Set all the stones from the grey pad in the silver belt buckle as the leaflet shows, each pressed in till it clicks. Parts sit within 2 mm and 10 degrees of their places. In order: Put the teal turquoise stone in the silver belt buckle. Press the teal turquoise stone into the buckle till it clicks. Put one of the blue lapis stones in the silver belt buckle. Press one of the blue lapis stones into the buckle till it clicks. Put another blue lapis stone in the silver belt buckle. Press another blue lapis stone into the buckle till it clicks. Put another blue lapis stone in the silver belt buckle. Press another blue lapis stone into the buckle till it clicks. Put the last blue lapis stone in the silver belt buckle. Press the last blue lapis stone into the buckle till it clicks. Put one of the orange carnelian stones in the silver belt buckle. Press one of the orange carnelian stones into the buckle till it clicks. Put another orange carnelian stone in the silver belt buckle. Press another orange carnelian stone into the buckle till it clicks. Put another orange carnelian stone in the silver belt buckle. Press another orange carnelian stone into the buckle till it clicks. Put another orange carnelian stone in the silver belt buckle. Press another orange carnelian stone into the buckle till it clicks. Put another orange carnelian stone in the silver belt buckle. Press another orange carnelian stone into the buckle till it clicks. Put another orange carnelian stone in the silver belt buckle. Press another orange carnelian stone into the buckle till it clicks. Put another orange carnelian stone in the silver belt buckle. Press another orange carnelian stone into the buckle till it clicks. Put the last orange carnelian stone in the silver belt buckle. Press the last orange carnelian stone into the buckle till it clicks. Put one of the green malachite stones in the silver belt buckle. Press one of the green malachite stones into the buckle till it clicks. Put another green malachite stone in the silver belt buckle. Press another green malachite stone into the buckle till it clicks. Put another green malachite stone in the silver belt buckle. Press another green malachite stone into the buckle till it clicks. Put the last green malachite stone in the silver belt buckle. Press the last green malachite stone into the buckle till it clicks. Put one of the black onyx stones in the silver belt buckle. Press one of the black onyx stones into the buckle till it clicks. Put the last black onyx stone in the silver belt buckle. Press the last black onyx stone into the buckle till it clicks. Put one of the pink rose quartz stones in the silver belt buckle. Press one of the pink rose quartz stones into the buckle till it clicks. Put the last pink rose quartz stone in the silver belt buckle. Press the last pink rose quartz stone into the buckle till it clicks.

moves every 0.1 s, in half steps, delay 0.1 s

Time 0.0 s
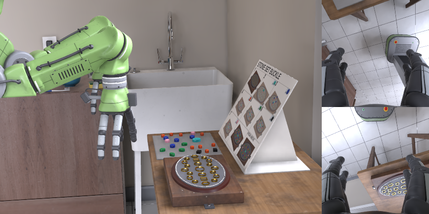C513 R466601569500600500525500597126t518426647i518574647m482574647r482426647e392554552 L448601683500600500475500403126t518574647i518426647m482426647r482574647e387559641

R498498499 L498498499
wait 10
Re500498500 Le502512501
hold
Le502516501
hold
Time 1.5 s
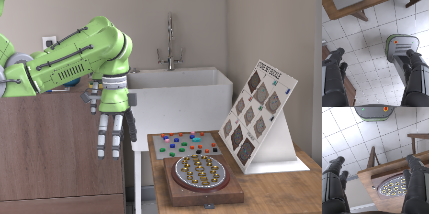C513 R466601569500600500525500597126t518426647i518574647m482574647r482426647e392554552 L448601683500600500475500403126t518574647i518426647m482426647r482574647e388560641

hold
hold
B500501501
B502505508
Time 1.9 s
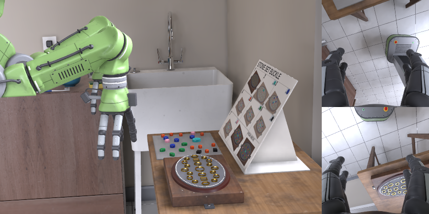C513 R466601569500600500525500597126t518426647i518574647m482574647r482426647e392554552 L448601683500600500475500403126t518574647i518426647m482426647r482574647e388561641

B505512519
B508520532
B511528544
B513535555
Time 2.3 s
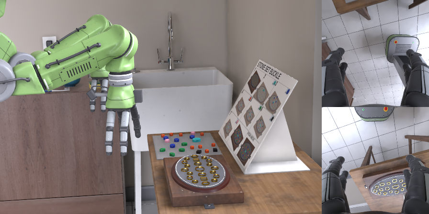C513 R472601584500600501517499599126t518426647i518574647m482574647r482426647e401554561 L445601696500600501483501401126t518574647i518426647m482426647r482574647e389561650

R501500508 L501504508 B514540563
B515545570
B517549577
B518551581
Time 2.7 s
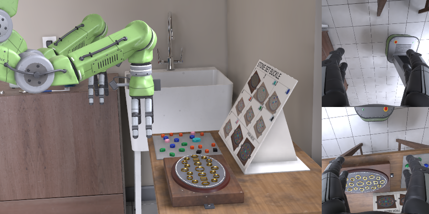C513 R483601624500600500497500600126t518426647i518574647m482574647r482426647e417554587 L434601729500600500503500400126t518574647i518426647m482426647r482574647e387561672

B517552582
B517552582
B517551579
B517548575
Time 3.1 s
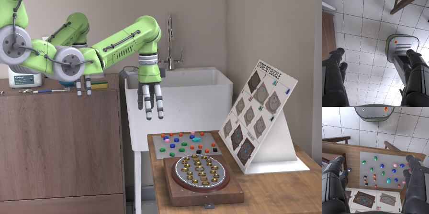C513 R484601673500600500474500597126t518426647i518574647m482574647r482426647e429554621 L413601764500600500526500403126t518574647i518426647m482426647r482574647e381561697

B515543568
B513538560
B511532551
B509525540
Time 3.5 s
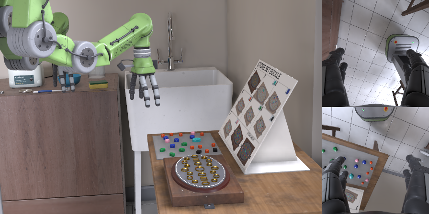C513 R478601710500600499457501590126t518426647i518574647m482574647r482426647e432554649 L391601786500600500543500410126t518574647i518426647m482426647r482574647e371561714

B507517528
B504509515
hold
hold
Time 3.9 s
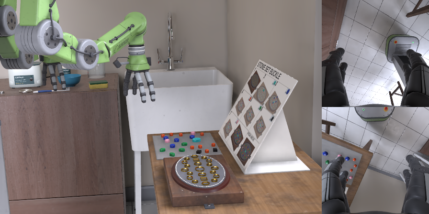C513 R474601720500600499453500588126t518426647i518574647m482574647r482426647e432554657 L384601792500600500548500412126t518574647i518426647m482426647r482574647e368561719

hold
hold
hold
hold
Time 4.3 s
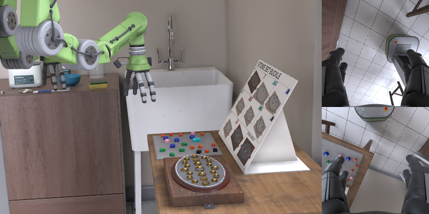C513 R475601719500600500453500588126t518426647i518574647m482574647r482426647e432554657 L384601791500600500547500412126t518574647i518426647m482426647r482574647e368561719

hold
hold
hold
hold
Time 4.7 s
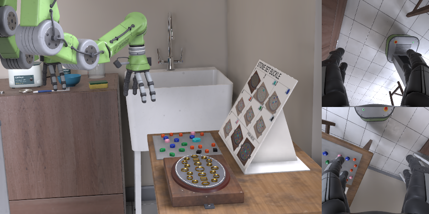C513 R475601720500600500453500588126t518426647i518574647m482574647r482426647e432554657 L384601792500600500547500412126t518574647i518426647m482426647r482574647e368561719

R500500497 L500500497
R498510499e502510501 L498510499e500510500
R498526499e500526500 L498526499e500526500
R498542499e500540500 L498540499e500540500
